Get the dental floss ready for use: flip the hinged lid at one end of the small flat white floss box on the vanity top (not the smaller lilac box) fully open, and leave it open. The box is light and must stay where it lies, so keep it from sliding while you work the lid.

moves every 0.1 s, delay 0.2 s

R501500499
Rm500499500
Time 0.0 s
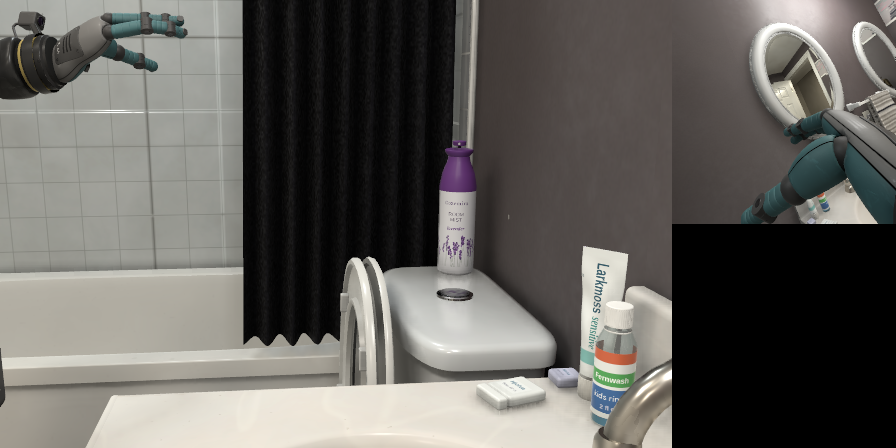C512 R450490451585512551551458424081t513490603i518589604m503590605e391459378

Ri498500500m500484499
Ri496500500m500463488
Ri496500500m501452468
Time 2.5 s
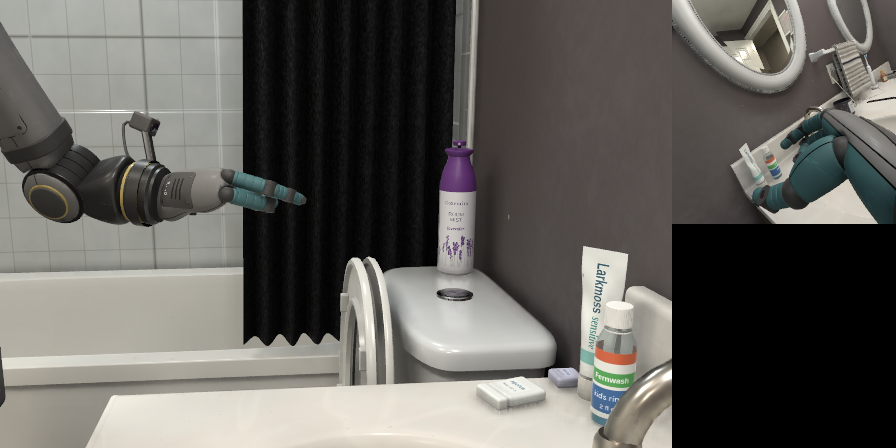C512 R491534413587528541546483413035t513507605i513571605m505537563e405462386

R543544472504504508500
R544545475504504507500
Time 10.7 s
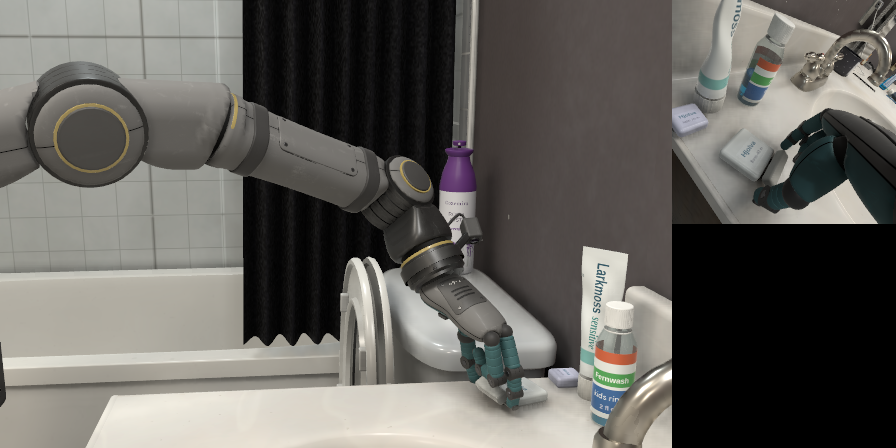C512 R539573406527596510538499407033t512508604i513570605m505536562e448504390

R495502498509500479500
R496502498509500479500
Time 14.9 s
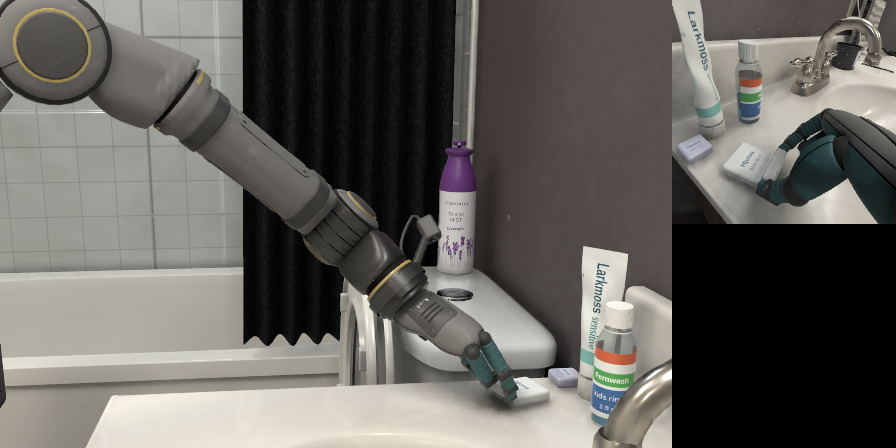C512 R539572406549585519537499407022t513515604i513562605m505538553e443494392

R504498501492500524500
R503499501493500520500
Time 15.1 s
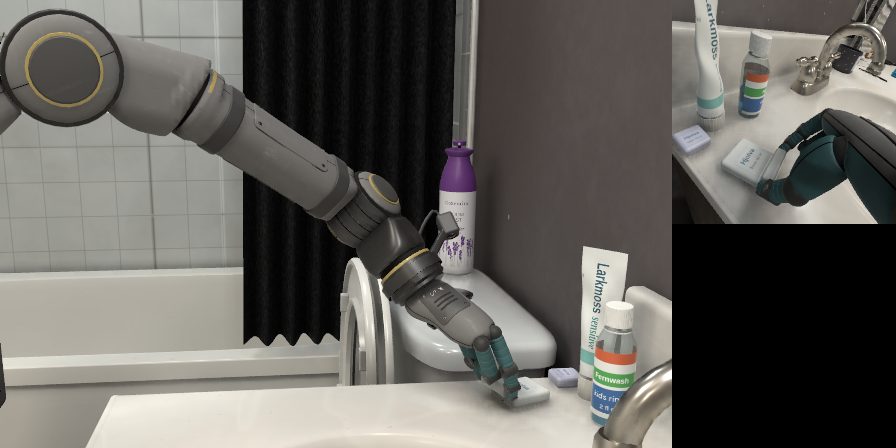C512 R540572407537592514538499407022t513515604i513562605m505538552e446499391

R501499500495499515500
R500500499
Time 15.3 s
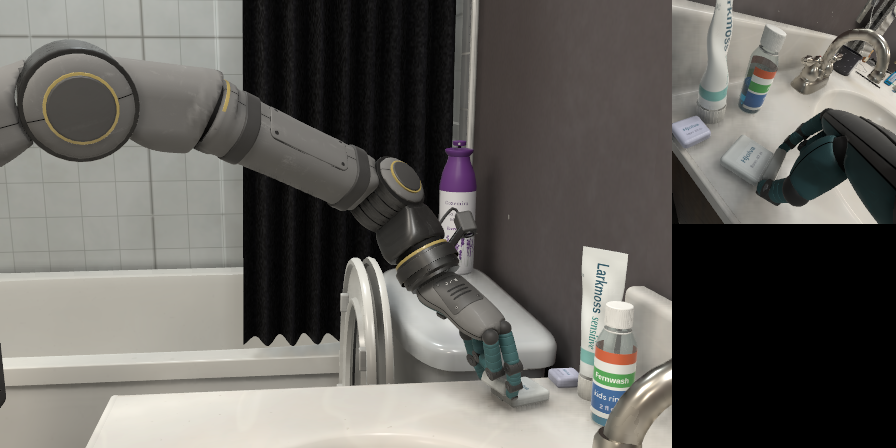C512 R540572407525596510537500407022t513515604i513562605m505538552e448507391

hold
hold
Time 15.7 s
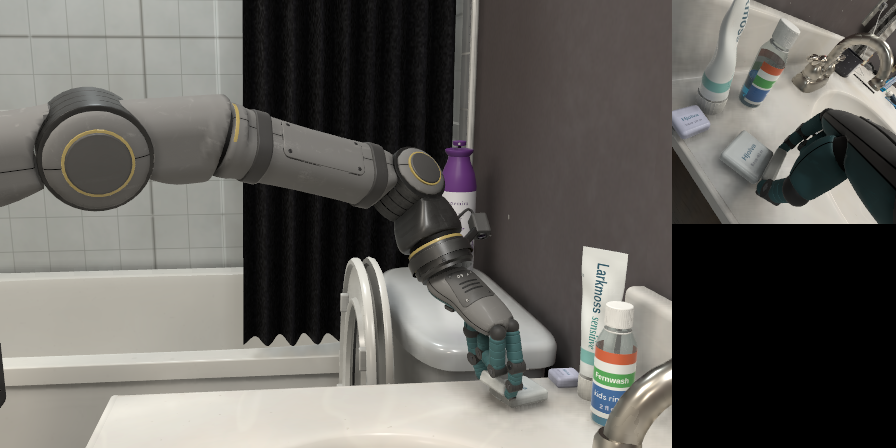C512 R540572407517598508538501408022t513515604i513562605m505538552e449513392

Rt501511498i501489498
Rt500503500i500497500
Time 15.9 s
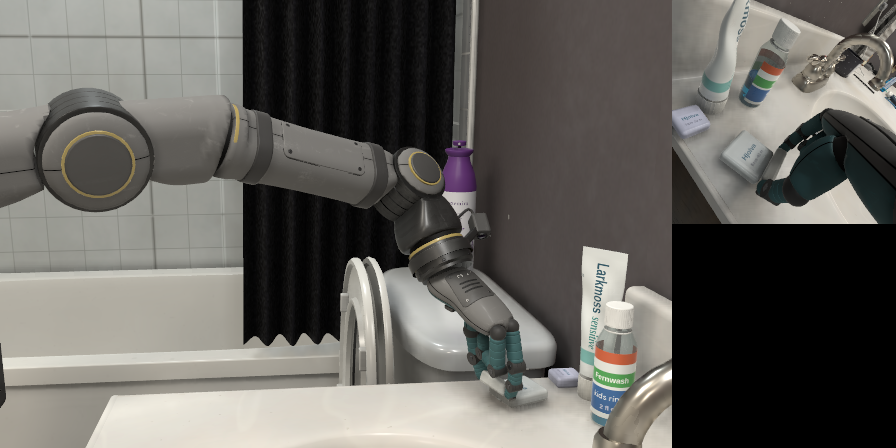C512 R540572407517598508538501408022t513515604i513562605m505538552e449513392

Rt500499500i500501500
Rt500499500i500501500
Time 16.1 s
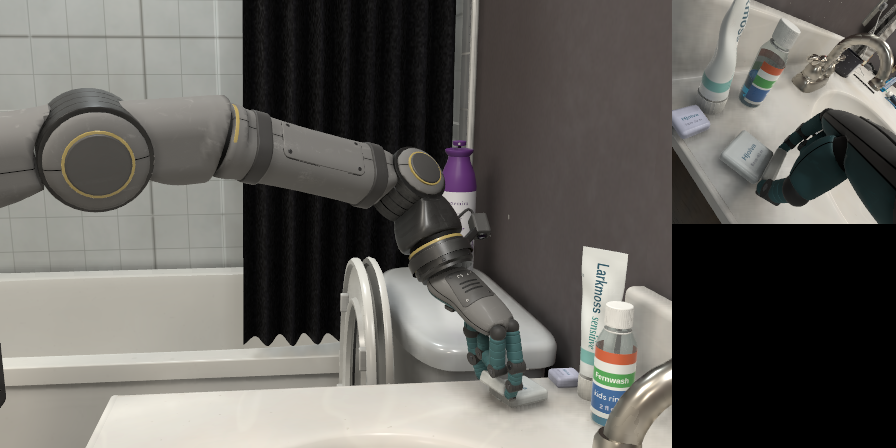C512 R540572407517598508538501408023t513514604i513562605m505538552e449513392

Rt500498500i500502500
Rt500498500i500502500
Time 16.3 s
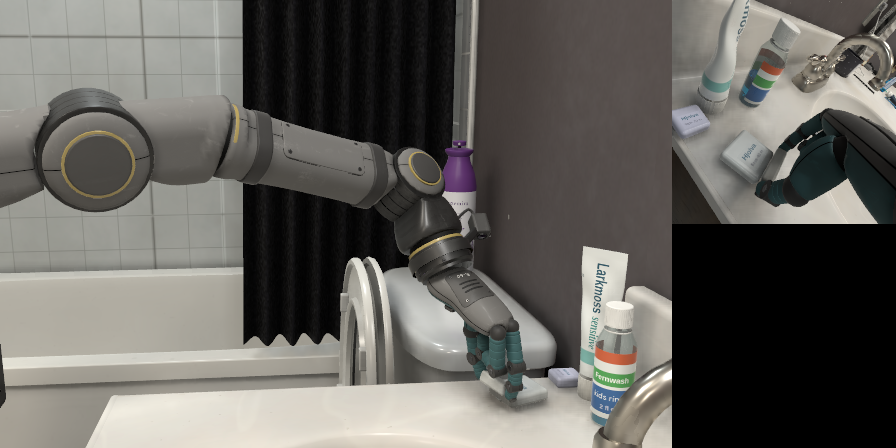C512 R540572407517598508538501408025t513513605i513563605m505538552e449513392

Rt500494500i500507500m500499502
Rt500494500i500508500m500500505
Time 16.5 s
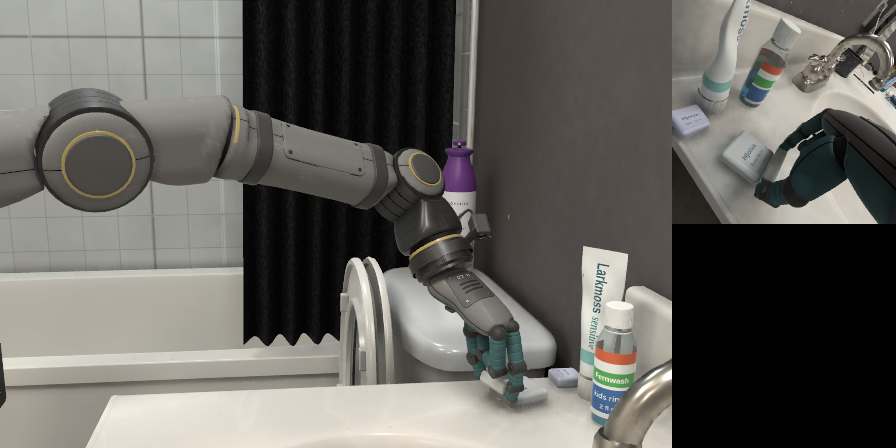C512 R540572407517598508538500408027t513512605i513564606m505538552e449513392

Rm500500505
Rt500498500m500500505
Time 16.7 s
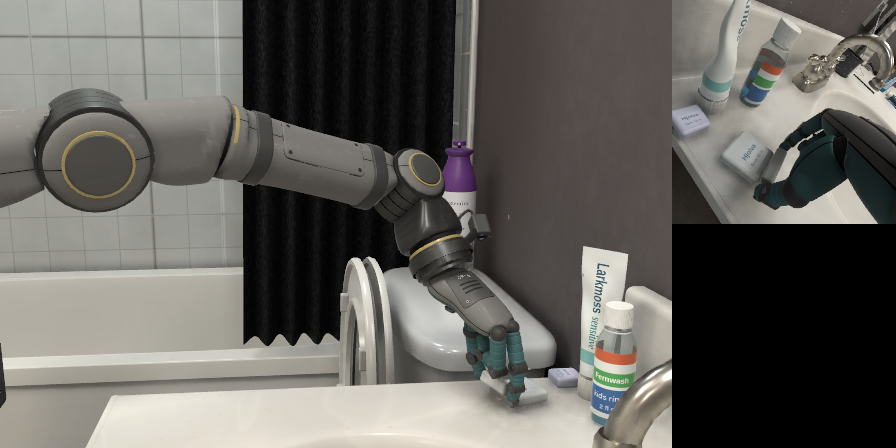C512 R540572407517598508538500408032t513508605i513569606m505537554e449513392

R500497500500500499500m500500505
R499490499501500496500
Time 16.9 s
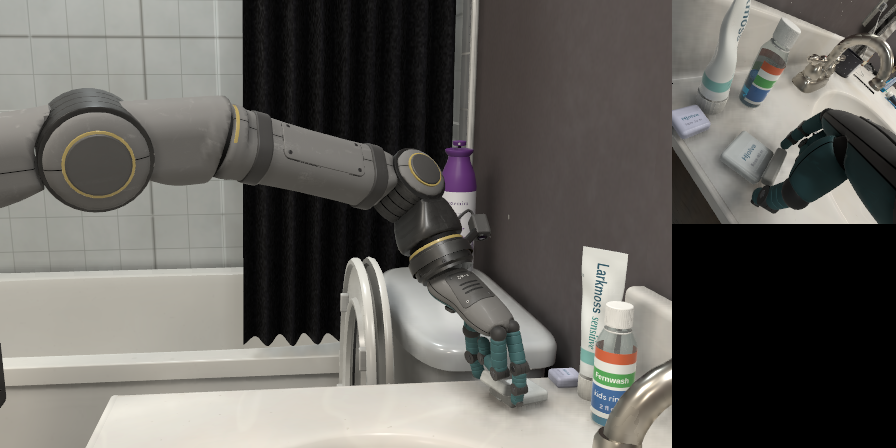C512 R540572407517598508538500408036t513506605i513572606m505537558e449513392

R497480499503500492500m500500503
R491468496505500488500
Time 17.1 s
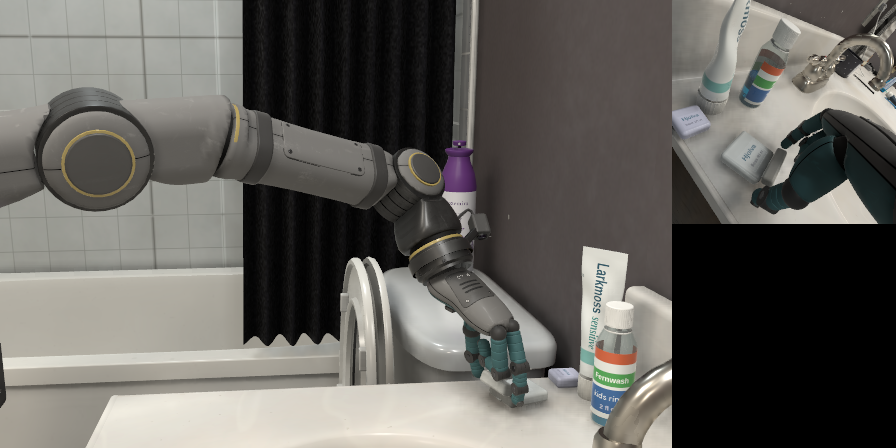C512 R540571407519598508538500408036t513506605i513572606m505537561e449512392

R484461495506500484500
R475459493507500482500
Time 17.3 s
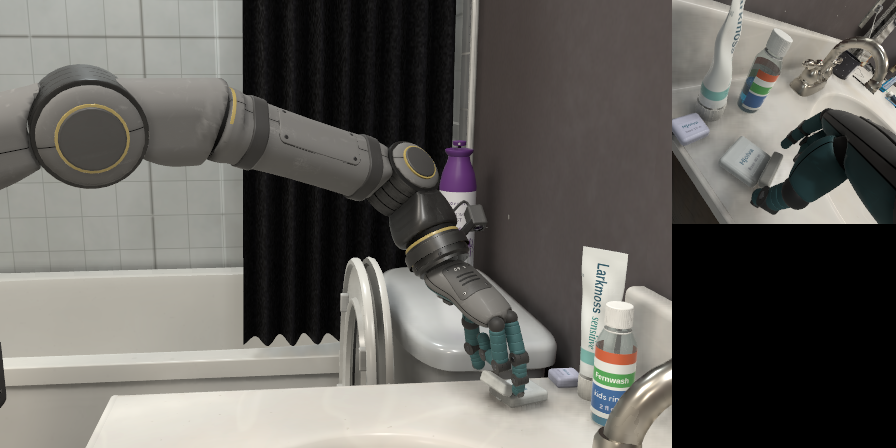C512 R539567407524596510538500408036t513506605i513572606m505537562e447503390

R467462491508500481500
R460469488508500481500
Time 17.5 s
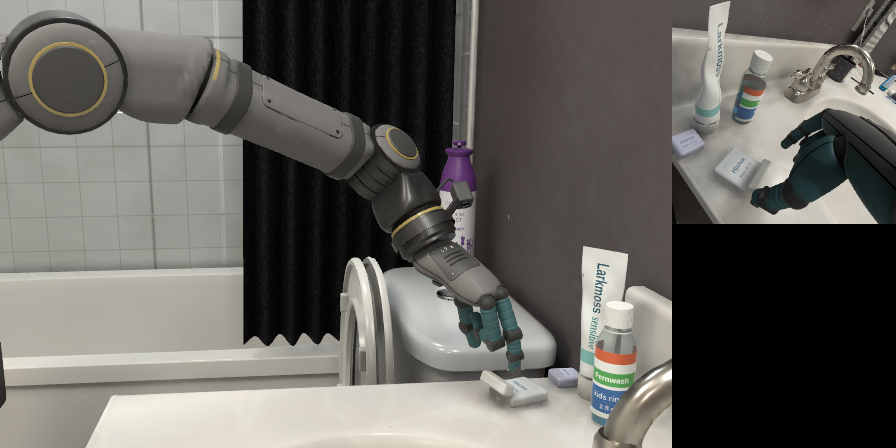C512 R536558406537592514538499408036t513506605i513572606m505537562e443491388

R457476488508500482500e452449494
R461485489507500486500e458462497
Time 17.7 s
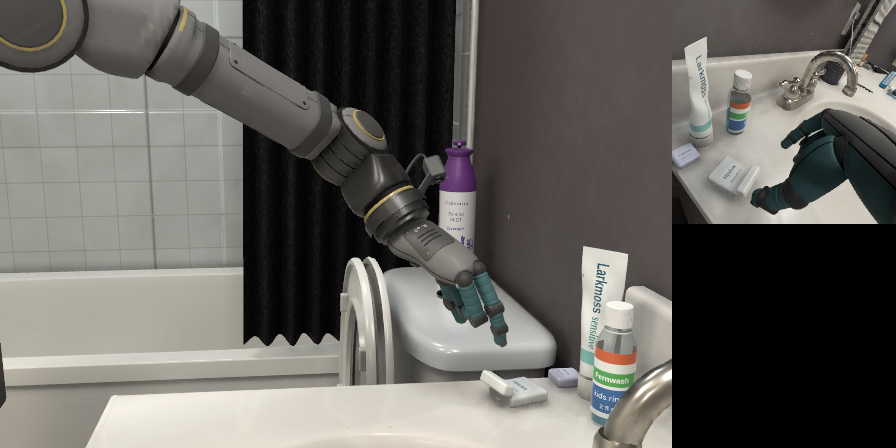C512 R530553404547586519538499408036t513506605i513572606m505537562e436481386

R469491491505501490500e469475498
R481496494503501494500
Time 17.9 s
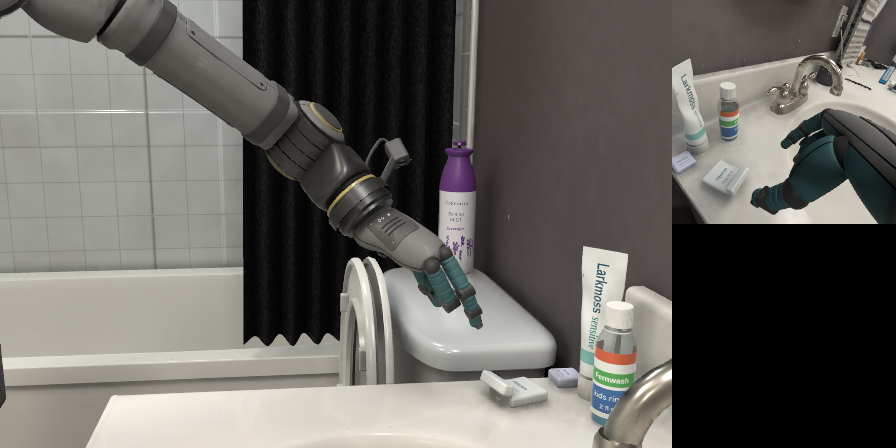C512 R525551403553582521539499408036t513506605i513572606m505537562e428473385

hold
hold
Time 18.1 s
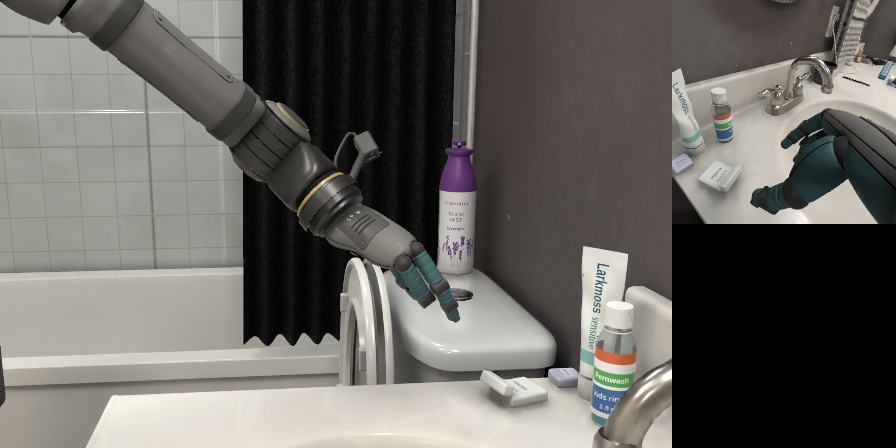C512 R521549402556579523538500408036t513506605i513572606m505537562e424471385

R499500499
hold
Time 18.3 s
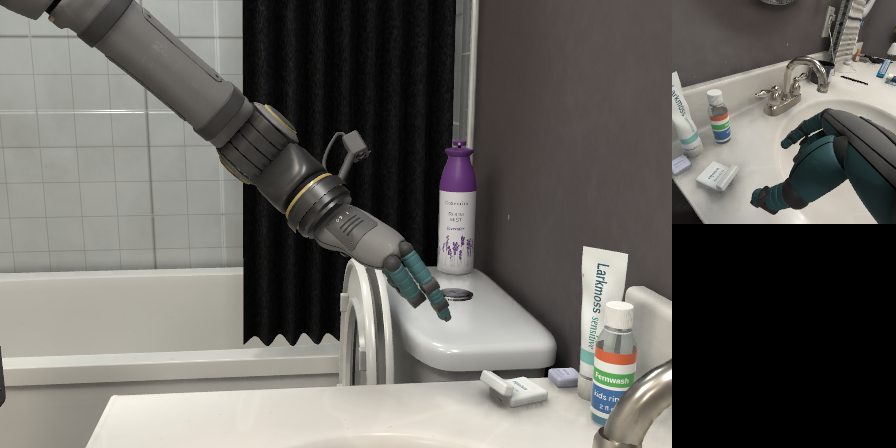C512 R520549402557579523538500407036t513506605i513572606m505537562e424470385

hold
hold
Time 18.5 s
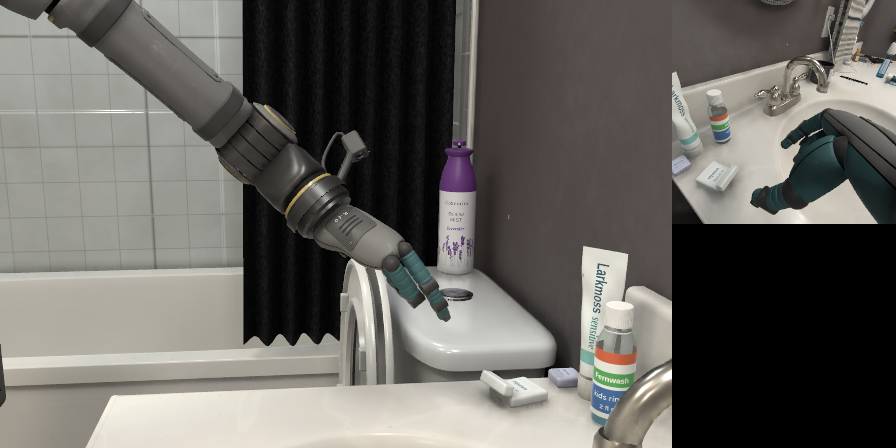C512 R520549402557579523538500407036t513506605i513572606m505537562e424470385

hold
hold
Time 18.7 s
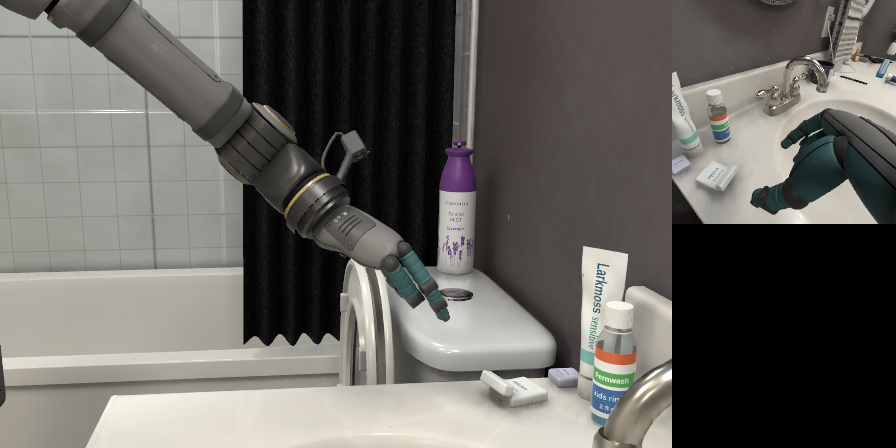C512 R520549402557579523538500407036t513506605i513572606m505537562e424470385

hold
hold
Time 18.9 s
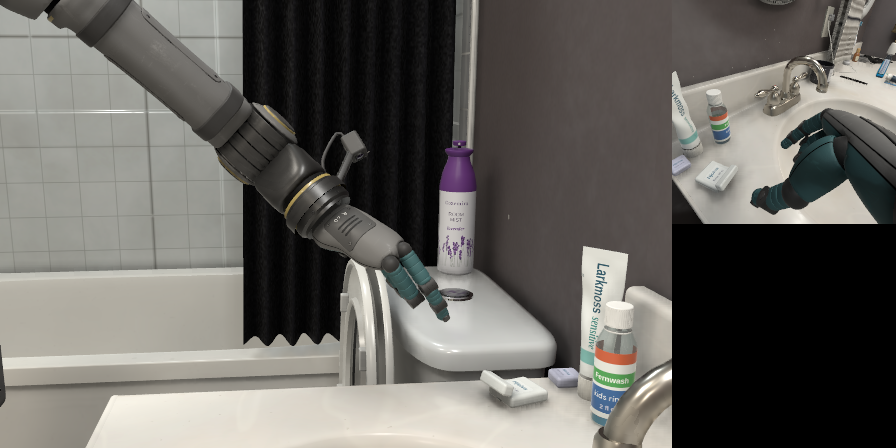C512 R520550402557579523538500407036t513506605i513572606m505537562e424470385

hold
hold
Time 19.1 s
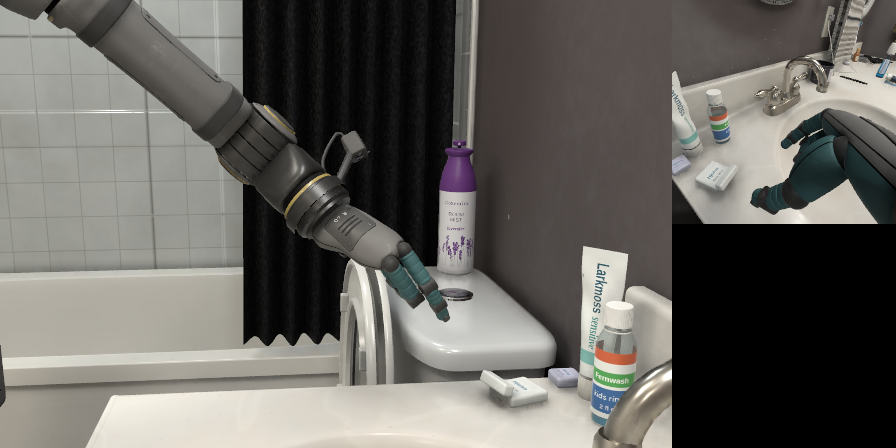C512 R520550402557579523538500407036t513506605i513572606m505537562e424470385

hold
hold
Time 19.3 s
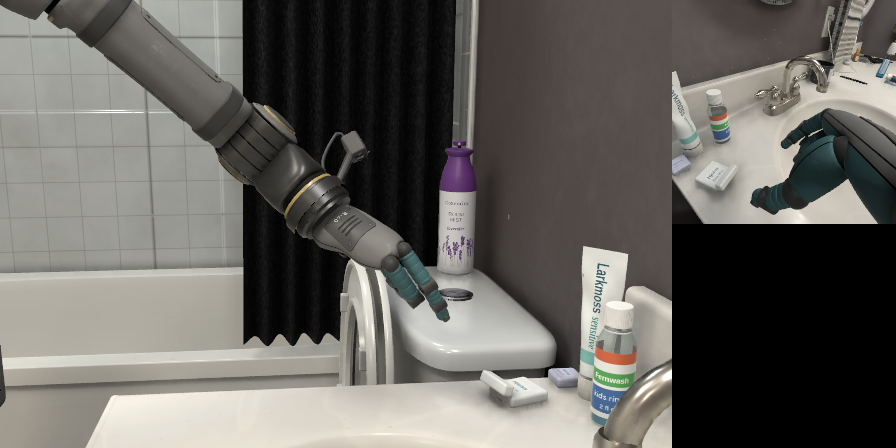C512 R520550402557579523538500407036t513506605i513572606m505537562e424470385

hold
hold
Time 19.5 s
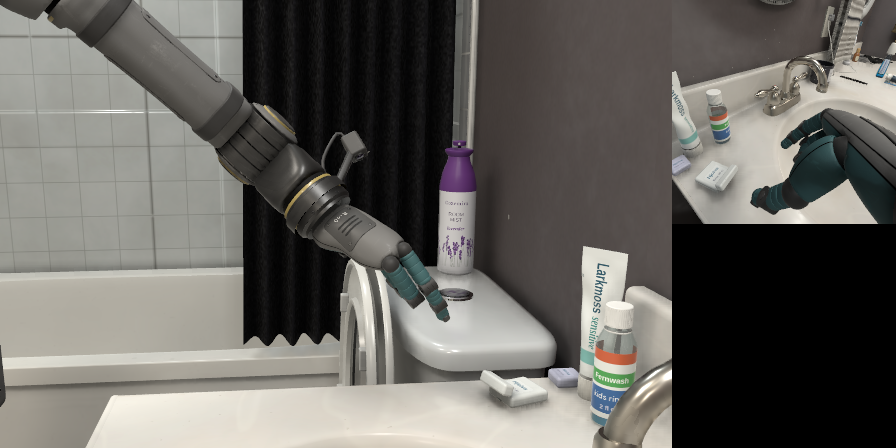C512 R520550402557579523538500407036t513506605i513572606m505537562e424470385

hold
hold
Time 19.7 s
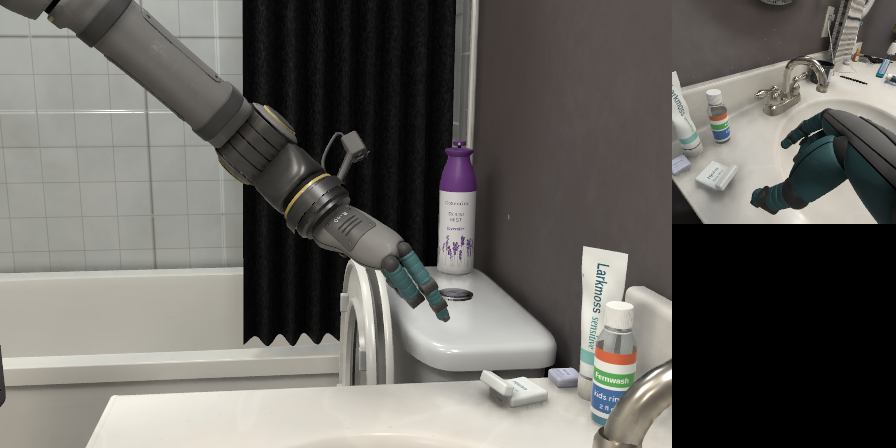C512 R520550402557579523538500407036t513506605i513572606m505537562e424470385

done
